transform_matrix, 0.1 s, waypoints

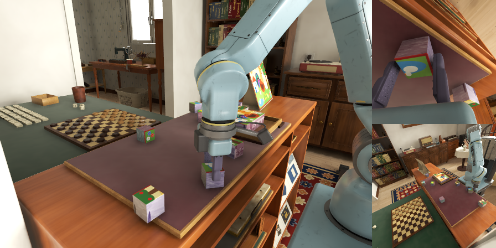R 331 248 50, -1 0 -100, -76 65 0, 52. Base. Camera 125 609 309, 58 -74 -34, -78 -62 0
matrix: -0.648 -0.762 -0.005 0.331 -0.762 0.648 0.000 0.248 0.003 0.004 -1.000 0.050; gripper: 0.052
base: 0.000 0.000 0.000

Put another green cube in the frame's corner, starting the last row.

matrix: -0.650 -0.760 -0.005 0.332 -0.760 0.650 0.000 0.246 0.003 0.004 -1.000 0.044; gripper: 0.032
